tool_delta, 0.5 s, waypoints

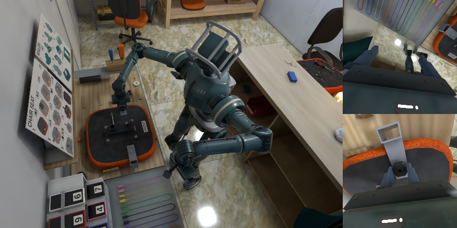R -249 1164 957, 0 100 0, 96 0 27, 34. L 98 892 382, 0 100 0, -52 0 85, 110. Base. Camera 1277, 6 78 62, 100 -7 0

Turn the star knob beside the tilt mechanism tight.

R501499499500500509516 L500500500 B500500500
